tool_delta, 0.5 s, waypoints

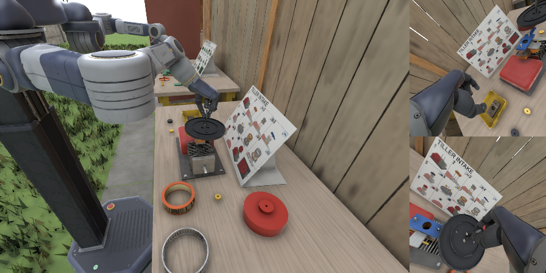R 11 304 596, 0 100 -1, 99 0 14, 0, tips 15 38 124, 16 54 126, 6 44 65, -10 42 58, -22 41 52. L -126 283 994, 0 100 0, -98 0 22, 22, tips 15 -21 124, 16 -72 125, 6 -43 74, -10 -40 66, -21 -40 59. Base. Camera 606, 1 56 83, 100 -1 0

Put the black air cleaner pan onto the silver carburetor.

R598484502501501492500t501508497i502492497m500500500r500499501l501499501 L500500500500500500499t500500500i500500500m500500501r500500500l500500500 B500500500
